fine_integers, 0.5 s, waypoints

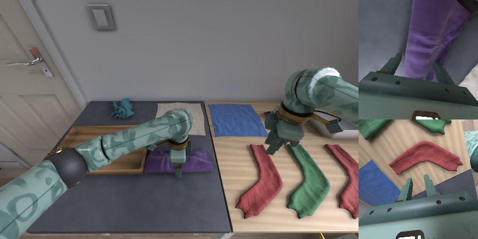R 473 -286 135, 1 0 -100, -94 33 -1, 30. L 485 3 16, 0 -1 -100, 100 0 0, 82. Base. Head 0 42. Camera 193 0 501, 74 0 -67, 0 -100 0
47340,-28638,13522,-18158,25538,-118,3025,48466,318,1611,22259,22152,-100,8243,0,0,0,-16,7331

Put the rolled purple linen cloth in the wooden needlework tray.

47399,-28702,13566,-18157,25538,-119,3025,48466,318,1411,22258,22153,-100,8161,-2,-22,-2,-144,7405
